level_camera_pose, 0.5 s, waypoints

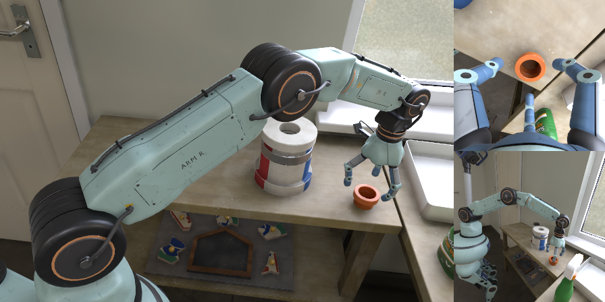R 381 618 654, -1 100 0, 100 1 -7, 88, tips 0 -55 147, 44 25 147, -44 26 146. Base. Camera 693, 2 62 78, 100 -3 0
R595655413499600500600501493088t500500500i500500500m500500500 B500500500

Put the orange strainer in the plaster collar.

R596657414500600500600500493079t500508500i497498500m503497500
